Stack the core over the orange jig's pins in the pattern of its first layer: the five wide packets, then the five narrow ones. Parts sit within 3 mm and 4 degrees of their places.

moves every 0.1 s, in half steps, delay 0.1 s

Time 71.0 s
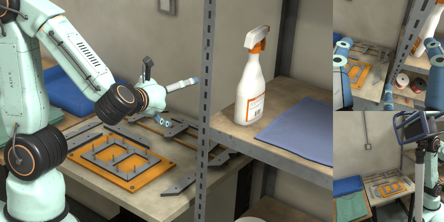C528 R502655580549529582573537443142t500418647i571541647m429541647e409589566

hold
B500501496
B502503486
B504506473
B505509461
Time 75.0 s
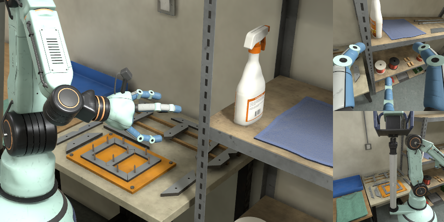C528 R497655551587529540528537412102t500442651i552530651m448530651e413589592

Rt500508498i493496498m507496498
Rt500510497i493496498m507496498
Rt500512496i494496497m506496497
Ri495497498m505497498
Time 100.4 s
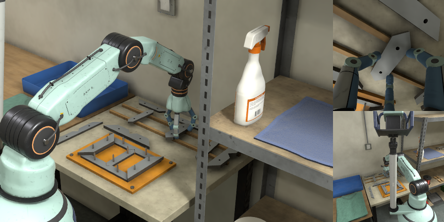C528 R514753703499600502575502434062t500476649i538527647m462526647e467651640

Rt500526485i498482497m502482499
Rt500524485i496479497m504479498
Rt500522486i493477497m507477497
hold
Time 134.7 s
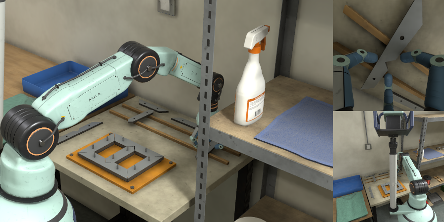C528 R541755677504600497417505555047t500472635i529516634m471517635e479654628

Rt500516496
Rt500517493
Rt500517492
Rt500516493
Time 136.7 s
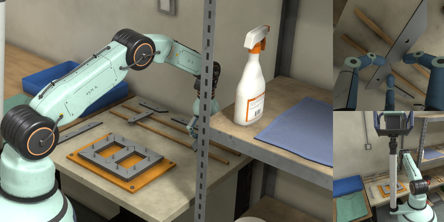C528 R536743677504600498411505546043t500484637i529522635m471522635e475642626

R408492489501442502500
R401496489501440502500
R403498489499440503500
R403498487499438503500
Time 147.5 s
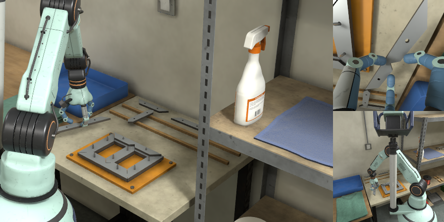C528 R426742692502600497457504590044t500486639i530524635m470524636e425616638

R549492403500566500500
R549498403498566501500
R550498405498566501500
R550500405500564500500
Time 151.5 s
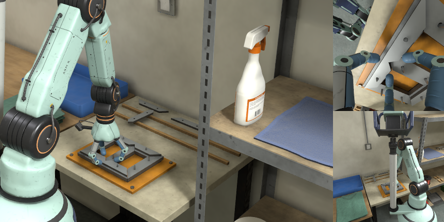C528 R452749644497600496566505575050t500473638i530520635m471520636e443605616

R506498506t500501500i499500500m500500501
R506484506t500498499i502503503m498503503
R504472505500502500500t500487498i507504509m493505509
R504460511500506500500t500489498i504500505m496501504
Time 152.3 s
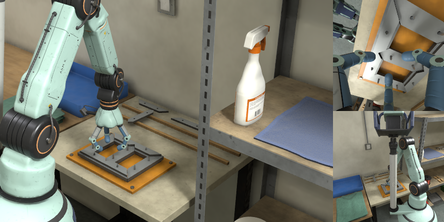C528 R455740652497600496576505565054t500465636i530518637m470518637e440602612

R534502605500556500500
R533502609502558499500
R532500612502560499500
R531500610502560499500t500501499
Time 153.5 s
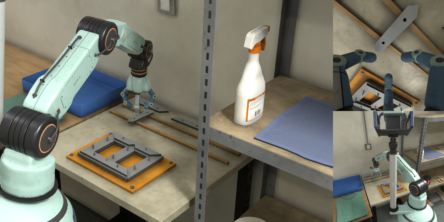C528 R476743723496600502582505443052t500466635i530517635m471517635e448641647

R515520545503524497500
R510512528501514497500
R505508515500508500500
R503504508
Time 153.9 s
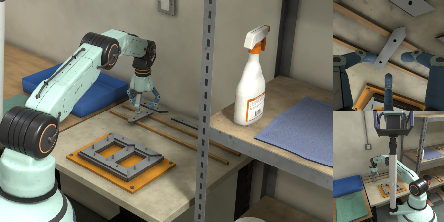C528 R479746731497600503571504430052t500466635i530517635m471517635e449656653

hold
R500500500502500499500
hold
hold
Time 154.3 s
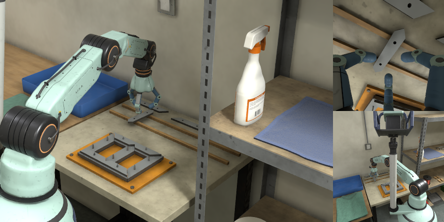C528 R479746732497600504571505430052t500466635i530517635m471517635e449657653

R500510500
R500520500
R500526500498502501500
R500528500
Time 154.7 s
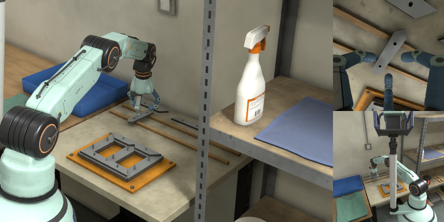C528 R479749732497600503571505429052t500466635i530517635m471517635e449658654

R500526500
R499520498
R499514498
R500508500
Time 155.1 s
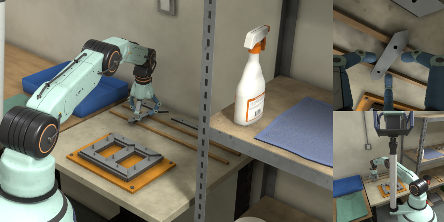C528 R479754732497600503570504429052t500466635i530517635m471517635e449662654

hold
hold
hold
Rt500509504
Rt500505507
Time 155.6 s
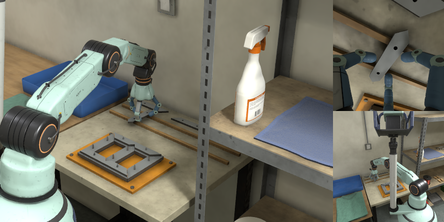C528 R479755732497600503570504429052t500467635i530517635m471517635e449663655

Rt500510503
Rt500518494
Rt500518494
Rt500518493
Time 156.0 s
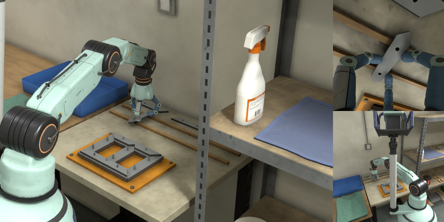C528 R479755732497600503570505429043t500481638i530519635m471519635e449662655

Rt500517491
Rt500517491i500495499
Rt500515492m500493499
Ri499492499
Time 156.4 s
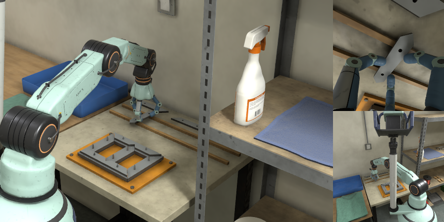C528 R479755732497600503570504429044t500486638i530524636m471524636e449662655

Rt500513492
Rm501491499
hold
R500500500
R500496500
R500490500
R500482500
R500474500
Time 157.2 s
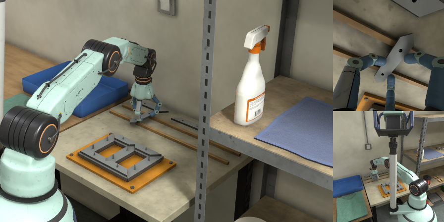C528 R479754732497600503570504429044t500487638i530524636m471524636e449662654

R499468498
R499462490
R496456476
R491460455500498500500
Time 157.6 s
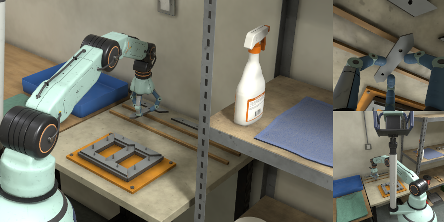C528 R479747731497600503570504429044t500487638i530524636m471524636e449656653

R485468431
R479480408500498500500
R477492396500496500500
R475498388
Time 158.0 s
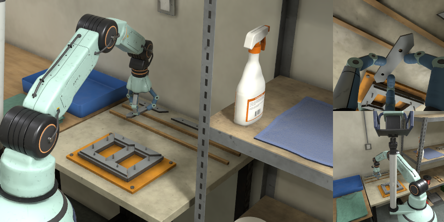C528 R476741717497600504571505430044t500487638i530524636m471524636e448636644

R477498388498498501500
R477498388498496501500
R475500388
R475500388496498501500
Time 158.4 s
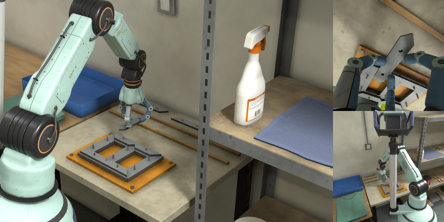C528 R470741693497600504573505432044t500487638i530524636m471524636e447619631

R475500390496496501500
R479504401
R482506417498498501500
R485506437
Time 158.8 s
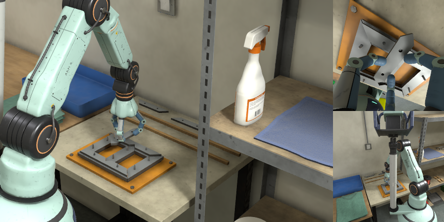C528 R464741667497600503575505434044t500487638i530524636m471524636e445607618

R489504455
R495502472
R497500484
hold
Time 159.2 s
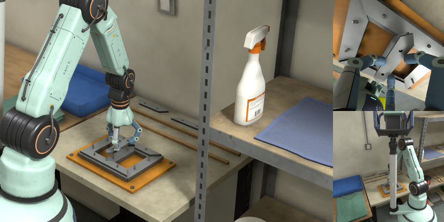C528 R463742659497600503575505434044t500487638i530524636m471524636e445606616

hold
hold
R500504500500498500500
R500510500501498502500
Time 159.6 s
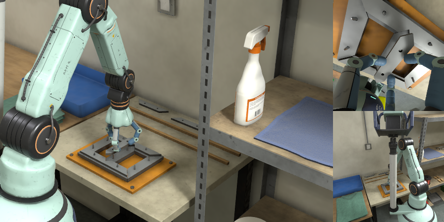C528 R462742658497600503575504434044t500487638i530524636m471524636e444605615

R498512501
R498512501
R500512500
R500512500
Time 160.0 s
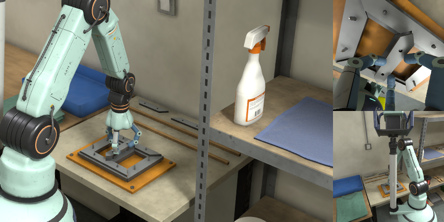C528 R462745658496600503575505435044t500487638i530524636m471524636e446607617

R500512500
R500512500
R500510500
R500510500
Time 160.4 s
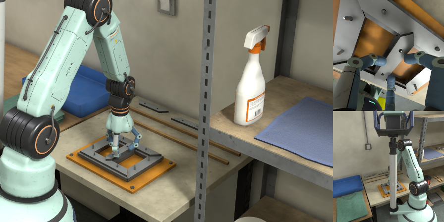C528 R462748658496600503575505434044t500487638i530524636m471524636e447609619

hold
R500502500
hold
R500500500
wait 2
Rt500498499
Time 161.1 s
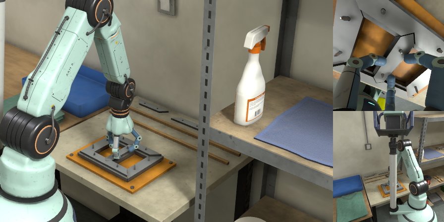C528 R462750658496600503575505435044t500487638i530524636m471524636e448610620

Rt500491500
hold
R496500501t500492500
Rt500492500
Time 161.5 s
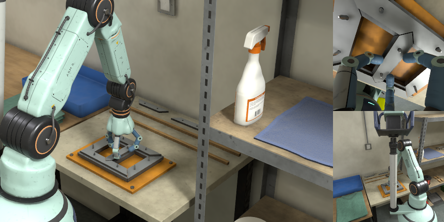C528 R463750658496600503575505434047t500479638i530521636m471521636e448610620

Rt500495500
hold
hold
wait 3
R503498497
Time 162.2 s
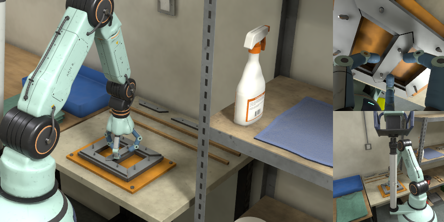C528 R463750658496600503575505435051t500473638i530522636m471521636e448610620

R508496493
R506484494t500499502
R504470499
R504460507500494500500t500500501
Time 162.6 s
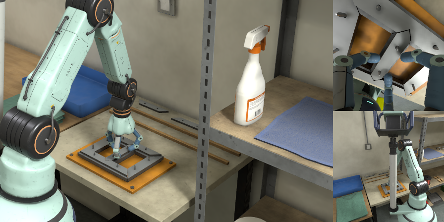C528 R464748657496600503575505435046t500473638i529516635m471516635e448609618

R506458519500484500500t500501500
R514472535500472500500t500502499
R522490552499460498500t500502498
R530500568499446498500
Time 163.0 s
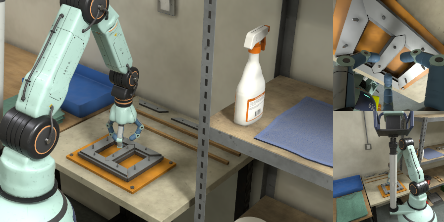C528 R466740661496600503583505444046t500473639i529516635m471515635e445606615

R533502579499436498500
R535502585499432498500t500501499
R535500583501432497500
R537500583501432497500t500501499
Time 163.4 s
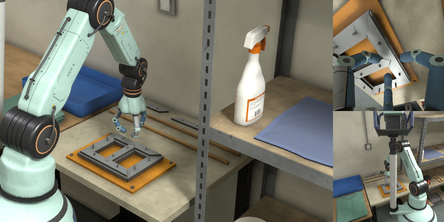C528 R473740677496600500599504487045t500475637i529516635m471515635e448614625

R537500583501432497500
R534500581503434497500
R534500581503434497500t500500499
R531500574503440497500
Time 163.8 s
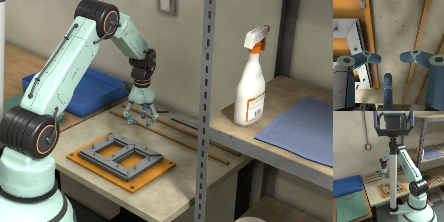C528 R481740695498600499593502538044t500475637i529516635m471515635e451624634

R526502563504450499500
R521500548502462499500
R516500535501472497500t500501500
R510500522501482497500
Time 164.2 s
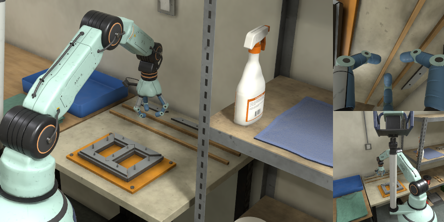C528 R487740709499600499571501570044t500476636i529516635m471515635e453635641

R504500511502490499500
hold
hold
hold
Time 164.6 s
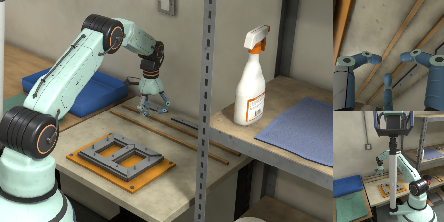C528 R488740712500600500564500576043t500476636i529516635m471515635e453638643

B500502500
B501506500
B502513500
B502520499
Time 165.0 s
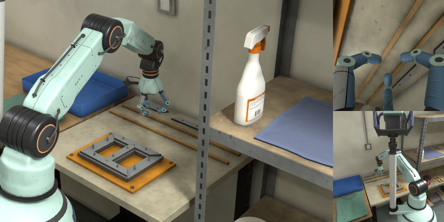C528 R488740713500600501565499576043t500476636i529516635m471515635e453638644

B503525499
B504530499
B504532499
B504533499
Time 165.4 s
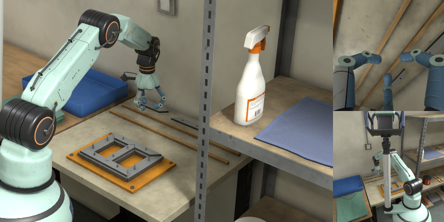C528 R484740724500600500565499576043t500476636i529516635m471515635e449638654

B504533499
B504531499
B503527499
R502500499 B502522499
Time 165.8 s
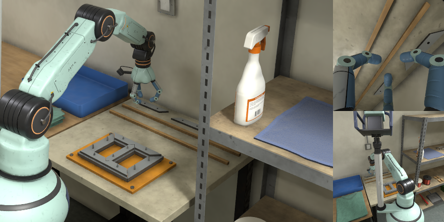C528 R480740739500600500565500576043t500476636i529516635m471515635e444638670

B502516499
B501509499
hold
hold
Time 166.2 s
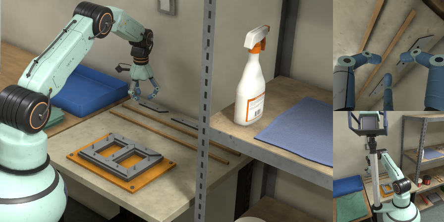C528 R478740744500600500565500576043t500476636i529516635m471515635e443638674

hold
hold
hold
R508510518
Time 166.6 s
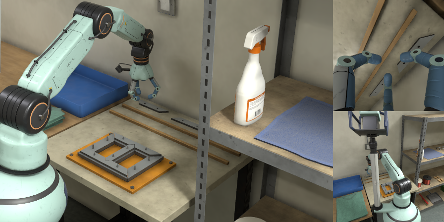C528 R478740743500600500565500576043t500476636i529516635m471515635e443638674

R519520536
R529530554
R531534559
R521526544500500500500
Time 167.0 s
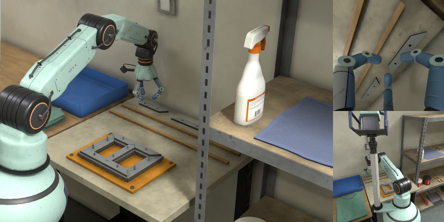C528 R483745752500600500565500576043t500476636i529516635m471515635e444649679

R512514523
R506504511
hold
hold
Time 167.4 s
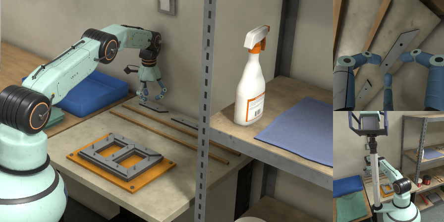C528 R485748757500600500565500576043t500476636i529516635m471515635e445663683

hold
Rt500505499i501502503m498502503
Ri508506503m492506503
Ri506504503m494505503
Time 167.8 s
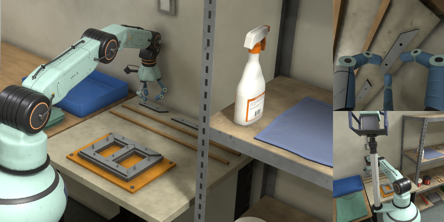C528 R486748757500600500565500576044t500479635i530517636m470517636e445663683

Ri506503503m495504503
Ri503502503m497502503
Ri503502503m496502503
Rt500499501i504502502m496502502
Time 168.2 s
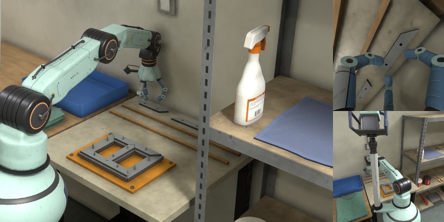C528 R486747757500600500565500576054t500482635i538522641m462522641e445663683

Rt500498503i504502502m496502502
Rt500497504i504502502m496502502
Rt500496505i504502502m496502502
Rt500496505i504502502m496502502
Rt500495505i504502502m496502502
Rt500495505i505503502m495503502
Rt500495504
